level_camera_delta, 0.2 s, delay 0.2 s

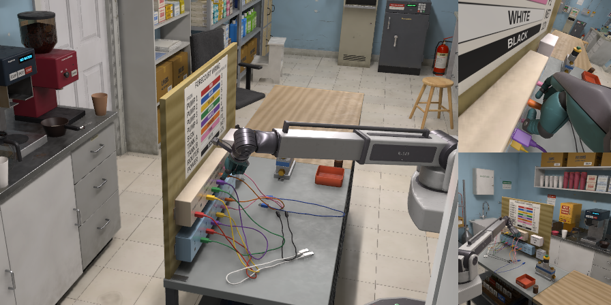R 2 843 1726, -38 93 4, 24 6 97, 10, tips 18 27 104, 17 68 106, 6 36 86, -9 31 78, -18 32 70. Base. Camera 1028, 1 40 92, 100 -2 0

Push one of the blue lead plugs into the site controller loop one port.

R518480498500500500499t500500500i500500500m500500501r500500500l500500500 B500500500
